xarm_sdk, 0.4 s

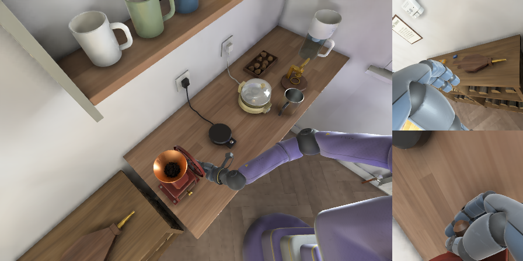R 580 -411 70, 91 -41 0, -6 -13 -99, 0, tips 18 32 105, 26 46 108, 7 46 108. L 530 -30 353, 0 0 -100, -100 0 0, 83, tips 17 11 104, 26 -92 107, 7 -92 107. Camera 537 -139 857, 4 -48 -88, -100 2 -5
right.set_servo_cartesian([579.6, -410.8, 70.0, -90.0, -8.2, -114.3])
right.set_gripper_position(0)
right.move_thumb(17.6, 32.4, 104.9)
right.move_index(26.3, 46.2, 107.7)
right.move_middle(7.2, 46.2, 107.7)
left.set_servo_cartesian([529.7, -29.6, 352.9, 179.8, 0.2, -90.0])
left.set_gripper_position(850)
left.move_thumb(16.7, 10.8, 104.2)
left.move_index(26.3, -91.8, 106.6)
left.move_middle(7.2, -91.8, 106.6)

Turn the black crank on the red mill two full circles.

right.set_servo_cartesian([536.7, -369.0, 153.5, -89.7, -7.6, -114.9])
right.move_thumb(22.1, 66.9, 85.3)
right.move_index(26.3, 18.9, 88.5)
right.move_middle(7.2, 27.0, 96.6)
left.set_servo_cartesian([528.3, -28.7, 353.5, 179.9, 0.1, -90.0])
